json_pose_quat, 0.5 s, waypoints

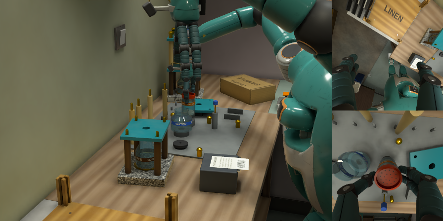R 317 -604 127, 0 -2 -100, -37 -93 2, 46, tips 0 -32 145, 12 31 146, -12 32 147. L 492 186 468, 0 0 -100, 0 -100 0, 126, tips 0 75 145, 12 -74 147, -12 -74 147. Base. Camera 671 1088 703, -14 -93 -34, -99 16 -1
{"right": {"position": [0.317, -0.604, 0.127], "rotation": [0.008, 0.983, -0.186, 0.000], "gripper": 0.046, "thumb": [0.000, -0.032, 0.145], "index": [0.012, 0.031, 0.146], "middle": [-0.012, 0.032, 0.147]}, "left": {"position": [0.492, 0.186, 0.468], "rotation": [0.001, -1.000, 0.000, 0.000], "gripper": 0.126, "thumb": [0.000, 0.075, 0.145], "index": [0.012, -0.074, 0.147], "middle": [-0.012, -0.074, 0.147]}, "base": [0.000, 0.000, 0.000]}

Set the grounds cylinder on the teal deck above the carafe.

{"right": {"position": [0.336, -0.566, 0.209], "rotation": [0.009, 0.985, -0.174, -0.001], "gripper": 0.031, "thumb": [0.000, -0.013, 0.140], "index": [0.012, 0.015, 0.143], "middle": [-0.012, 0.015, 0.143]}, "left": {"position": [0.492, 0.187, 0.468]}}
